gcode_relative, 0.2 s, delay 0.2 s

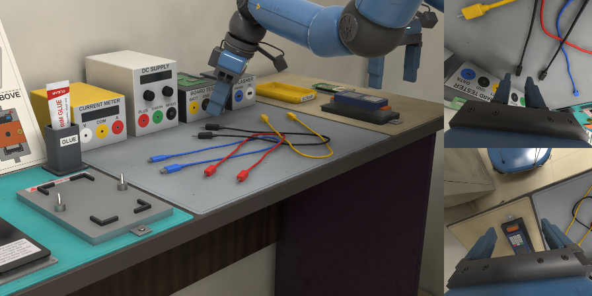R 453 -86 101, 0 0 -100, 0 100 0, 94. L 637 229 51, 26 25 -93, -69 72 0, 31. Base. Camera -398 921 400, 78 -53 -33, -56 -83 0

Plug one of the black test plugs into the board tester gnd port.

T2 G91 G1 X-0.2 Y0.0 Z-11.5 A0.1 B-0.1 C-0.3 S31.2
